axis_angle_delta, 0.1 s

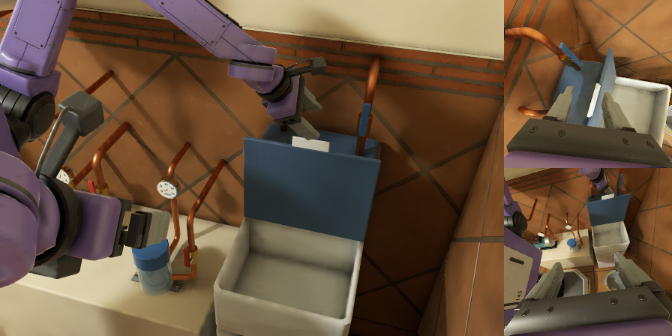R 429 -25 1193, -8 74 -67, 100 7 -4, 94. L 549 498 1020, 48 45 -75, 13 -88 -45, 54. Camera 668 -326 1531, -23 76 -61, 96 29 1

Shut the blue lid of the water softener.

right position: 0.1 0.0 0.0
left position: -0.2 0.3 -4.8; rotation: -0.32 0.86 -0.40 9.4; gripper: 4.1
